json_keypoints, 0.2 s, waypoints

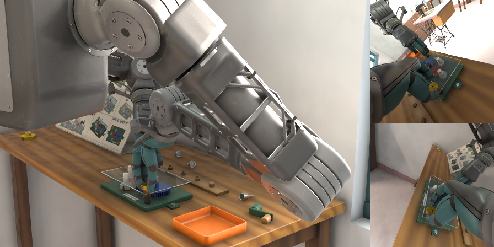R 348 4 858, -1 1 -100, 50 87 0, 20, tips 15 29 124, 24 63 125, 6 64 126, -11 43 56. L 486 124 859, 0 0 -100, 71 71 0, 20, tips 16 -29 124, 23 -64 125, 6 -64 125, -10 -44 55. Base. Camera -546 -700 1278, 80 54 -24, 56 -83 -1
{"right": {"points": [349.9, 2.9, 977.6, 338.2, -13.6, 857.7, 358.0, 20.9, 857.6], "thumb": [14.8, 28.7, 123.7], "index": [24.3, 63.2, 125.4], "middle": [5.9, 63.7, 125.7], "ring": [-10.7, 42.6, 55.9]}, "left": {"points": [485.7, 124.0, 978.6, 500.2, 138.2, 858.6, 472.0, 109.9, 858.5], "thumb": [15.8, -29.1, 123.9], "index": [23.5, -64.3, 124.7], "middle": [6.2, -64.1, 125.0], "ring": [-9.9, -43.5, 55.5]}, "base": [0.0, 0.0, 0.000]}

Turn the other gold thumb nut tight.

{"right": {"points": [349.7, 2.2, 976.6, 337.0, -3.9, 856.8, 358.7, 8.6, 856.5], "thumb": [17.2, 46.4, 118.3], "index": [22.0, 54.2, 122.7], "middle": [5.4, 52.8, 121.5], "ring": [-10.8, 42.7, 55.8]}, "left": {"points": [486.0, 123.4, 977.8, 498.1, 127.5, 857.8, 474.0, 121.0, 857.8], "thumb": [15.3, -47.0, 118.0], "index": [22.0, -55.7, 122.0], "middle": [6.0, -54.2, 121.1], "ring": [-9.9, -43.6, 55.5]}}
